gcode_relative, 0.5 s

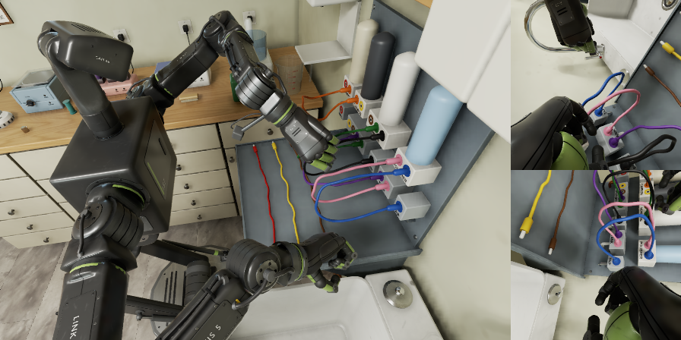R 475 -337 137, 59 -37 -72, 55 83 2, 7, tips 18 32 106, 18 63 108, 6 44 74, -10 40 66, -21 39 60. L 505 -97 232, 67 28 -69, -21 96 18, 6, tips 18 -32 106, 18 -62 108, 6 -43 75, -10 -40 66, -22 -39 60. Base. Camera 329 -544 676, 2 70 -72, 99 -12 -9

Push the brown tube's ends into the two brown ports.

T1 G91 G1 X-25.1 Y16.6 Z-16.5 A0.6 B1.3 C-11.4 S7.1
T2 G91 G1 X-57.3 Y97.3 Z-24.2 A-3.1 B-0.9 C17.3 S6.1
